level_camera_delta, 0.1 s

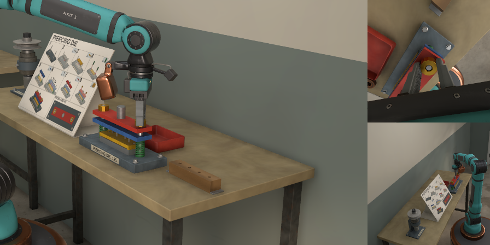R -103 461 1604, 0 100 0, -6 0 -100, 29. Base. Camera 590, 1 28 96, 100 -3 0

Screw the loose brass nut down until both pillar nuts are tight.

R499499499500500500471 B500500500
